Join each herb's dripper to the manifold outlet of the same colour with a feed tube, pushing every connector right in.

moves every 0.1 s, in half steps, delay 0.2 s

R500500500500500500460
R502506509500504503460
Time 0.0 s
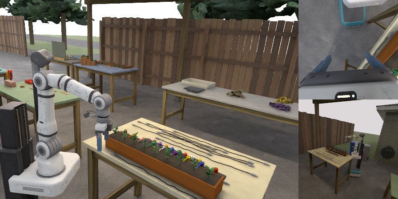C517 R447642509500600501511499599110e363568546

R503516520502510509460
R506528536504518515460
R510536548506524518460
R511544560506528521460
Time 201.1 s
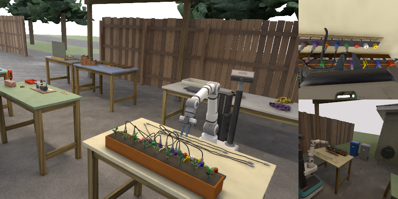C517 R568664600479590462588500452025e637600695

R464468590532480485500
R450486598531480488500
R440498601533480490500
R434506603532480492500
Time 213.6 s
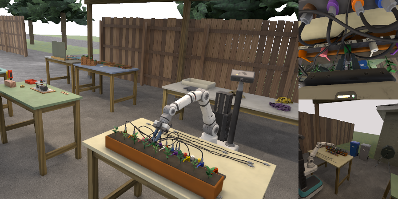C517 R517674591458577452575500434019e611612679

R498492501
R500494500
hold
hold
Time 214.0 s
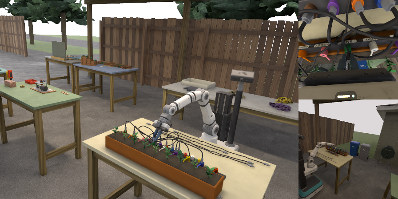C517 R517674591459578453575499434014e610613679

hold
R500500500
R499508498500500500500
R499514498
R499518498502500499500
R499520498
R499518498
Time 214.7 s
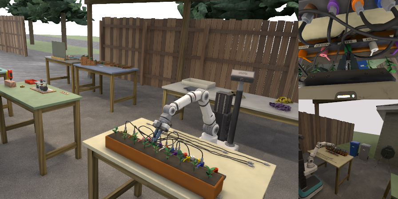C517 R517674591459578453575500434014e610613679

R499510498
R500502500502500499500
R500498500500500500500
R500494500
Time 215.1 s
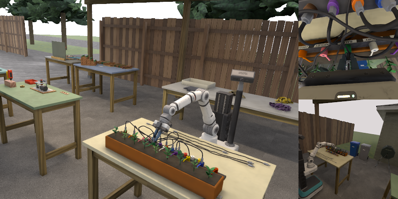C517 R517674591459578453575500434014e610613679

hold
hold
R500494500498500501511
hold
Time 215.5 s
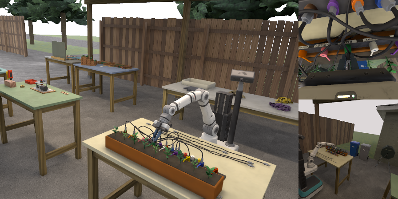C517 R517674591459579454575500434014e610613679

hold
hold
hold
hold
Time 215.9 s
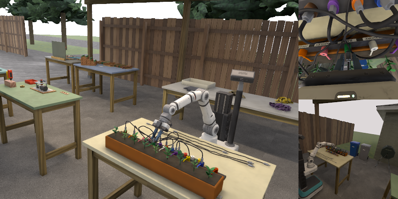C517 R516673591459578453575500434025e610613679

R507488505503494498500
R511474511508488494500
R518456519513482490500
R523448523519478488500
R525438526520476487500
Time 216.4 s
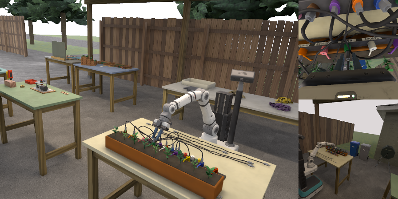C517 R518671592462580453577500437025e611612679

R528434529523474487500
R529434530524472486500
R529440533526470487500
R529450540526472487500
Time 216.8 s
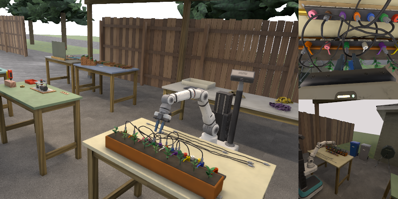C517 R522659597476588459587500450025e609613679

R531458549527472489500
R533470555527472492500
R534484560528472493500
R536498568528472493500
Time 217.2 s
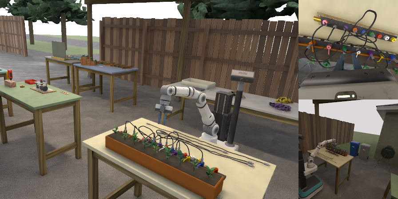C517 R528648605491596472595500468025e604617677

R537508573529472495500
R535518577528472496500
R534522575527472499500
R533528574527472499500
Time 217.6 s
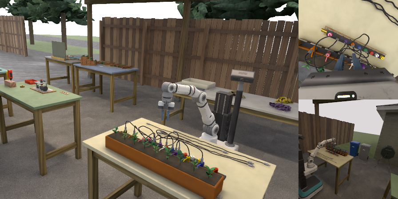C517 R535647618499599490599500488025e607614679

R531528572528470501500
R531530572530470502500
R530530570529472505500
R530532570528472506500
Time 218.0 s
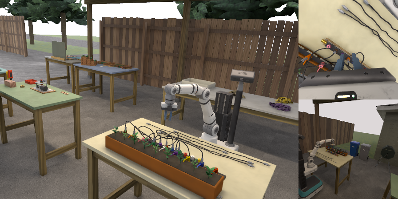C517 R542652633500600508600500508025e614608685

R527532570528472506500
R527532570526472507500
R528534567526472510500
R526536566526472510500
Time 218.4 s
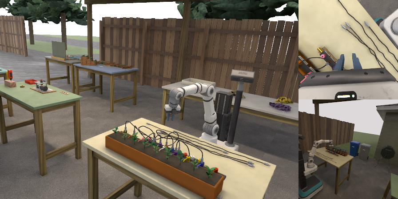C517 R548658647492596526596500528025e624603691

R524538563526472510500
R519540559526472513500
R516542556524472514500
R510546551522472515500
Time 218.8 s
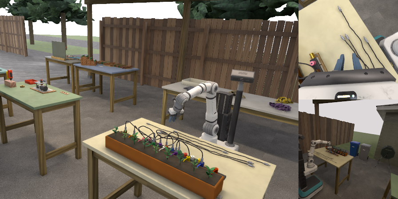C517 R553666660480589540589500546025e634600699

R502552544521472517500
R492556535521472517500
R481556525518474516500
R477552516517478515500
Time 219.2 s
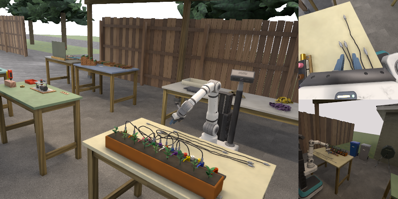C517 R555675671462579548578500563025e641598704

R480546513514480514500
R485538510510484513500
R488530507507488509500
R492516503
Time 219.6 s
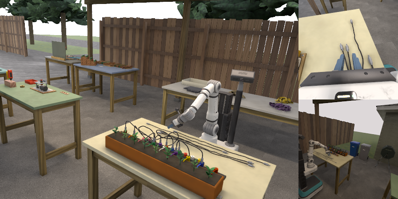C517 R551686675446568549567499575025e640598703

R496506501501496502500
hold
R501500502500500500500
R500500500
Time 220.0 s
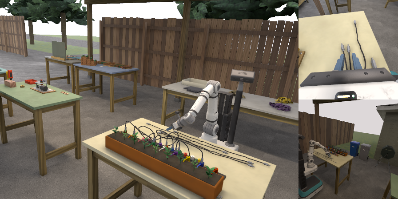C517 R550690676440564548562500578025e639599702

R492504506500500500496
R479512519500498500500
R466522532
R456528537500496500500
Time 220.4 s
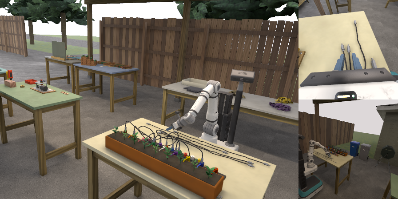C517 R549690677440564548562500578025e639599702

R456530537500496500500
R464532531500496500500
R478532520
R489530509
